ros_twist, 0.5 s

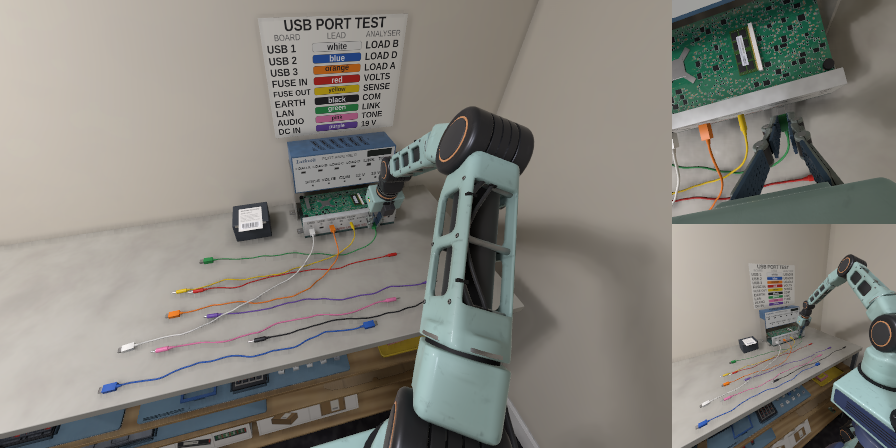R 680 -185 906, 34 1 -94, 0 -100 -1, 14. Base. Camera 1 115 1554, 72 -18 -67, -24 -97 0

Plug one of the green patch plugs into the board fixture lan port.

twist: {linear: {x: 0.024, y: 0.000, z: 0.002}, angular: {x: 0.00, y: -0.01, z: 0.00}}
gripper: {position: 0.000}
cmd_vel: {linear: {x: 0.000, y: 0.000}, angular: {z: 0.000}}
